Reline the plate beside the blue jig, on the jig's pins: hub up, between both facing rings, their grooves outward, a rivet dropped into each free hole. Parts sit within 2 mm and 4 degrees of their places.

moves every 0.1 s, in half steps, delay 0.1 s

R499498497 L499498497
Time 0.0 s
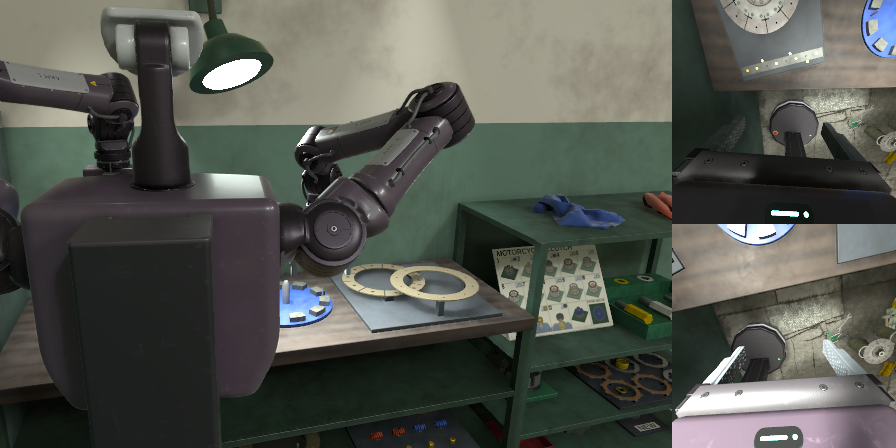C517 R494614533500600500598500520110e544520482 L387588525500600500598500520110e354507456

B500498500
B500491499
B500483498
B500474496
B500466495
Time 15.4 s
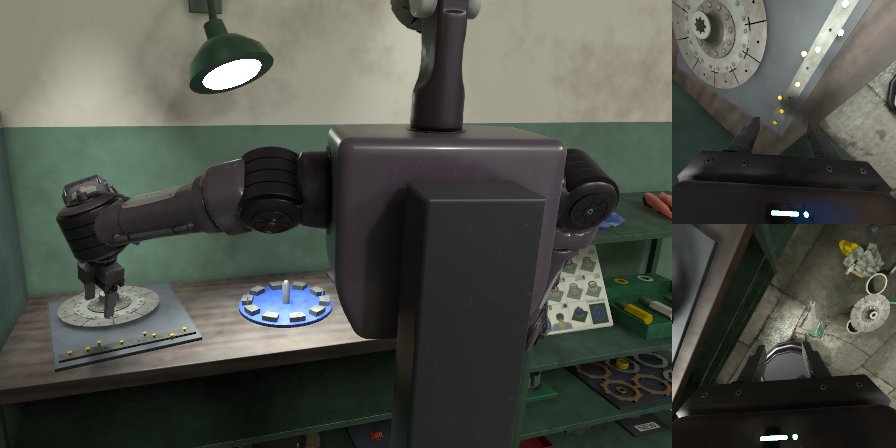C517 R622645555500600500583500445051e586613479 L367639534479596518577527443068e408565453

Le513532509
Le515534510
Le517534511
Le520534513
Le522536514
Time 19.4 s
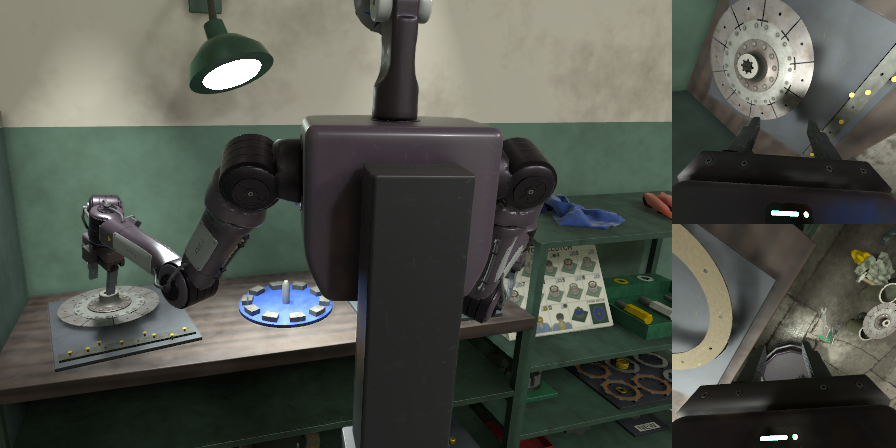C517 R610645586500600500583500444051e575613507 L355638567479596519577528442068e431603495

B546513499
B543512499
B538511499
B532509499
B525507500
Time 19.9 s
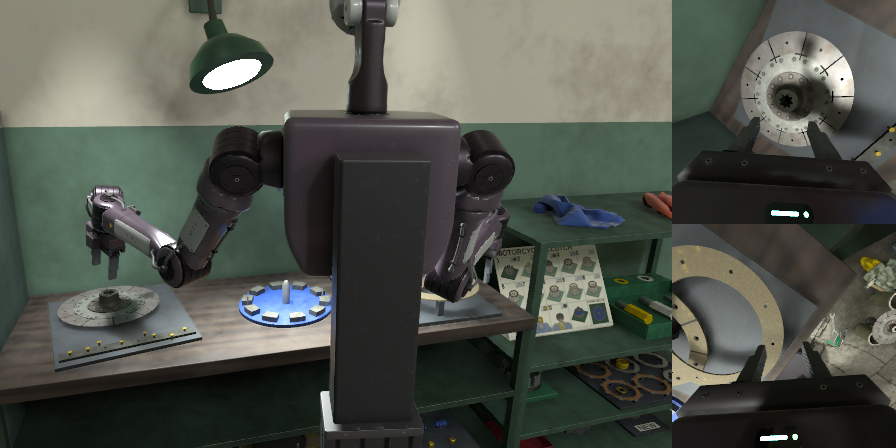C517 R601645609500600500583500444051e566613530 L346639591480596518577527442068e422604519

B517505500
B509503500
hold
hold
hold
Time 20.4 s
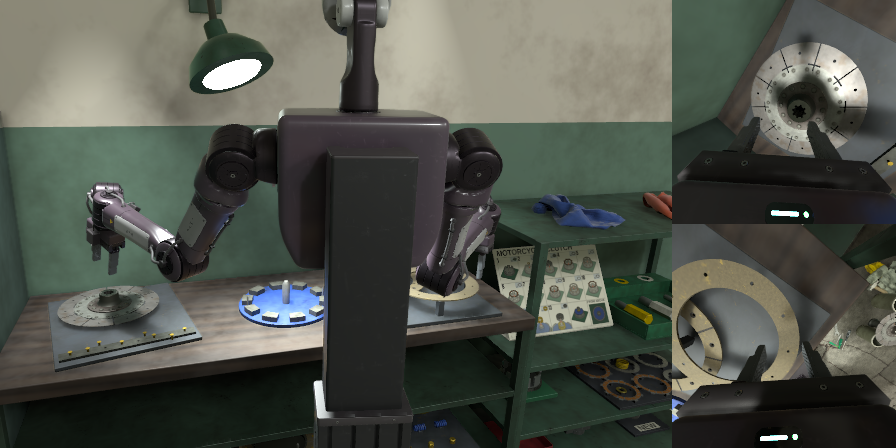C517 R599645614500600500583500444051e562613538 L344639597480596518577527442068e419604527

hold
hold
hold
hold
hold
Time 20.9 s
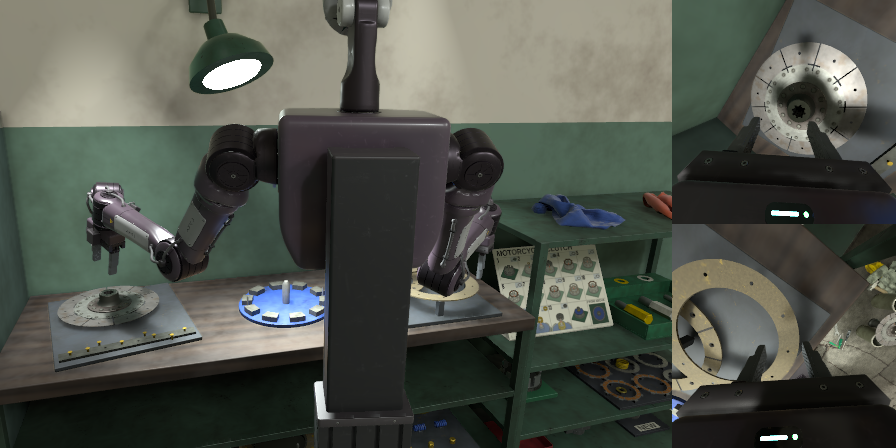C517 R599645615500600500583500444051e563613538 L344639597480596518577527442068e419603527

hold
hold
hold
hold
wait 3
R500502496500504500500 L504504497497500496500
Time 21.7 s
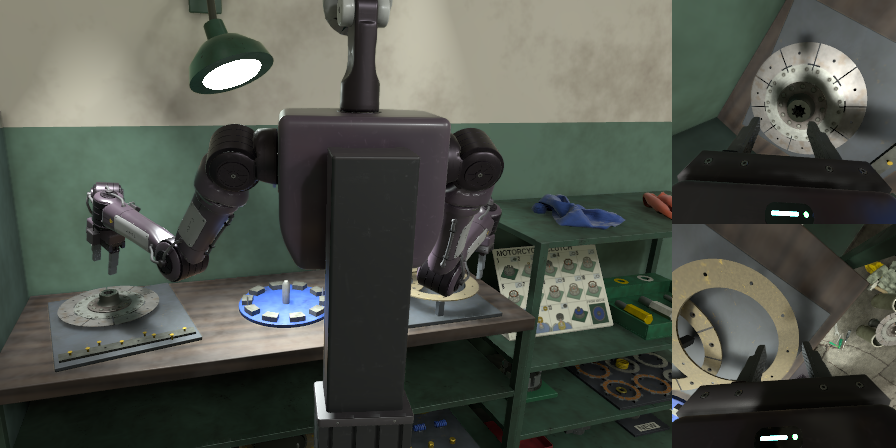C517 R599645614500600500583500444051e563613538 L344639597480596518577527442068e419603527

R500504491500510500500 L505514496493498492500
R499510486500516500500 L506530494487496486500
R496514482500522500500 L507542492483496482500
R495518479500526500500 L508544493483496482500
R495516479500526500500 L508538493484496482500
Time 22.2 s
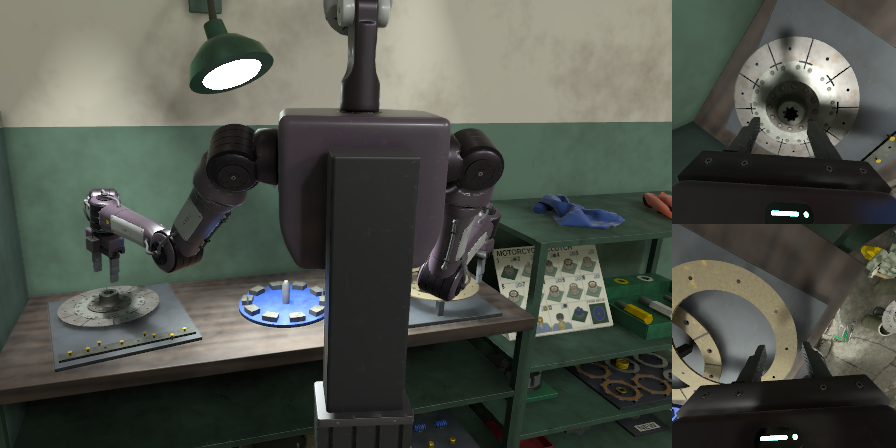C517 R598648611500600500574500432051e563614535 L345647596491599508581512442068e415600530

R498512483500520500500 L507526492489496487500
R499506488500512500500 L506512494493498492500
R501502494 L506504497
hold
hold
